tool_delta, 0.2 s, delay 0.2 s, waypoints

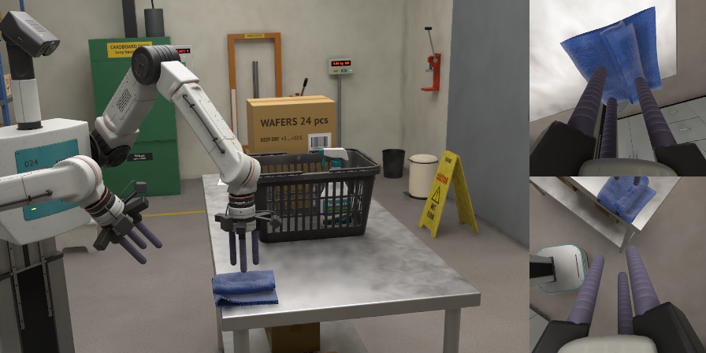R -281 480 1214, 45 80 40, 88 -47 -6, 40. L -71 589 1374, 0 100 -3, -1 -3 -100, 50. Camera 668, -1 25 97, 100 3 0

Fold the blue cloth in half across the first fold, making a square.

R500500500 L494480518498500490466
